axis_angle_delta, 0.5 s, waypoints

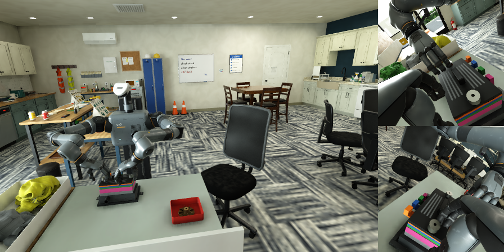R 567 -115 936, -10 4 -99, 0 100 4, 52, tips 17 13 124, 27 81 124, 6 81 124, -16 81 121. L 622 39 942, -12 -4 -99, 2 100 -5, 52, tips 17 -13 123, 27 -81 125, 6 -81 125, -16 -81 121. Base. Camera 1587 236 1491, -95 14 -28, 15 99 -4

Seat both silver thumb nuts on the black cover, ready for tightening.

right position: 0.0 0.1 -0.1; gripper: 5.1; index: 0.0 0.0 0.0; middle: 0.0 0.0 0.1; ring: 0.0 0.0 0.0
left position: 3.4 -1.4 -5.7; rotation: 0.01 0.97 0.22 1.8; gripper: 5.2; thumb: 0.0 0.0 0.0; index: 0.0 0.0 0.0; middle: 0.0 -0.1 0.0; ring: 0.0 0.0 0.0
base: 0.0 0.0 0.0
